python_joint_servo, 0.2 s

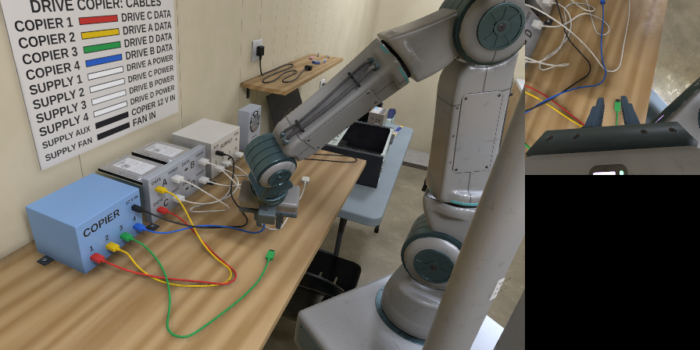R joints -29 2 31 134 -38 54 121, 309 213 90, 40 -28 -87, -58 -81 0, 30. Torso joints 579. Base. Camera -248 565 548, 76 -45 -47, -48 -88 6
arm.servo_j([-0.508, 0.029, 0.543, 2.341, -0.661, 0.949, 2.115])
arm.gripper.move(0.030)
torso.move(0.579)
base.move(0.000, 0.000, 0.000)

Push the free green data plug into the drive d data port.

arm.servo_j([-0.536, 0.109, 0.555, 2.355, -0.676, 0.958, 2.301])
